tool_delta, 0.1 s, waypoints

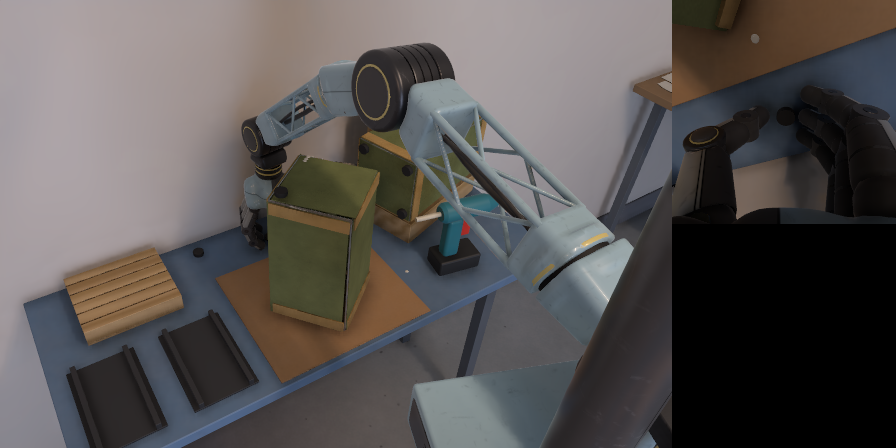R -130 968 1084, -1 100 0, -98 -1 -18, 35, tips 0 -30 176, 30 27 178, 0 29 179, -30 28 178. Base. Camera 986, 2 65 76, 100 -3 0

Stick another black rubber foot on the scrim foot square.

R500500504499500500488t500507498i500495499m500494499r500495499 B499500501
